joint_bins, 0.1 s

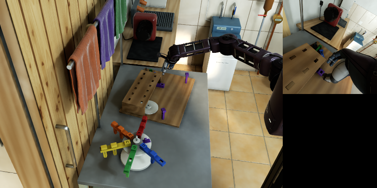R joints 83 56 -101 63 61 -68 114, 571 -477 135, 25 14 -96, 0 -99 -15, 31, tips 13 18 104, 20 61 105, 5 61 106, -9 34 56, -18 33 50. Torso joints 750. Base. Camera 511 864 1093, 11 -76 -65, -99 -15 2

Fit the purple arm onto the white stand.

122 121 122 116 131 135 134 99 128 128 128 128 128 128 128 128 128 128 128 128 128 128 128 129 128 128 128
